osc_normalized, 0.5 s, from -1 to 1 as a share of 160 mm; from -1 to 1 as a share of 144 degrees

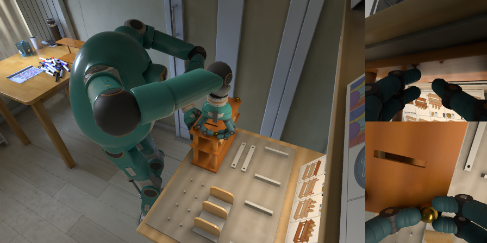R 382 -302 189, 1 1 -100, 98 -18 0, 10, tips 0 -14 128, 12 14 130, -12 13 129. L 359 -185 43, 47 -64 -61, 80 59 0, 12, tips 0 15 145, 12 -14 147, -12 -14 147. Base. Camera 323 -867 753, -6 75 -66, 100 4 -5

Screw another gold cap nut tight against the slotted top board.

[0.006, 0.019, -0.003, 0.003, 0.004, -0.440, 1.00, 0.000, 0.011, -0.005, 0.000, -0.011, -0.002, 0.000, -0.009, -0.003, 0.000, 0.000, 0.000, 0.000, 0.000, 0.000, 0.78, 0.000, 0.000, 0.000, 0.000, 0.000, 0.000, 0.000, 0.000, 0.000, 0.000, 0.000, 0.000]
